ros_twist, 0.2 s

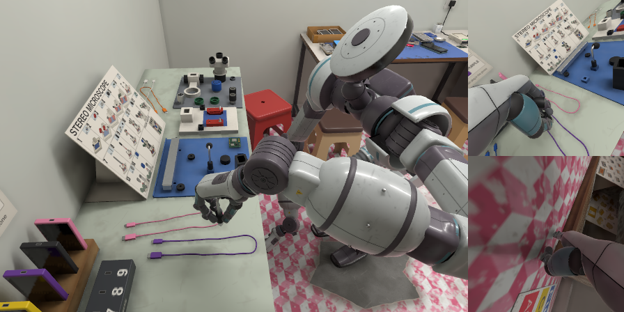R 480 -136 37, 51 -67 -55, 67 70 -24, 0, tips 45 96 118, 38 176 121, 8 50 80. L 777 270 914, 0 0 -100, -78 63 0, 5, tips 21 -44 152, 33 -68 154, 9 -71 154. Base. Camera 882 694 1478, -24 -72 -65, -95 32 -1

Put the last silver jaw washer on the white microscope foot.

right_twist: {linear: {x: -0.046, y: 0.014, z: 0.008}, angular: {x: -0.01, y: 0.14, z: 0.01}}
right_gripper: {position: 0.000}
right_thumb: {thumb_x: 0.000, thumb_y: 0.000, thumb_z: 0.000}
right_index: {index_x: -0.001, index_y: 0.005, index_z: -0.006}
right_middle: {middle_x: 0.000, middle_y: 0.000, middle_z: 0.000}
left_twist: {linear: {x: 0.000, y: 0.000, z: 0.000}, angular: {x: 0.00, y: 0.00, z: 0.00}}
left_gripper: {position: 0.000}
left_thumb: {thumb_x: 0.000, thumb_y: 0.000, thumb_z: 0.000}
left_index: {index_x: 0.000, index_y: 0.000, index_z: 0.000}
left_middle: {middle_x: 0.000, middle_y: 0.000, middle_z: 0.000}
cmd_vel: {linear: {x: 0.000, y: 0.000}, angular: {z: 0.00}}
